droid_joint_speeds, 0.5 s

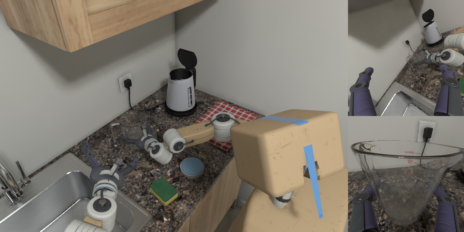R joints 85 6 -91 68 -31 -77 -147, 681 -139 64, 92 -30 -25, -31 -95 0, 113, tips 0 -68 147, 0 62 149. L joints 73 44 -32 123 -59 -20 164, 501 116 258, 69 -70 -17, -68 -55 -49, 126, tips 0 81 142, 0 -81 143. Torso joints 422. Camera 13 416 829, 49 -61 -62, -79 -61 -1

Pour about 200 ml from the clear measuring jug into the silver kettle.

[0.00, 0.00, 0.00, 0.00, 0.00, 0.00, 0.00, 0.32, 0.000, 0.098, 0.001, 0.000, -0.137, -0.016, 0.00, 0.00, 0.00, 0.00, 0.00, 0.00, 0.00, 0.00, 0.000, 0.000, 0.000, 0.000, 0.000, 0.000, 0.000]
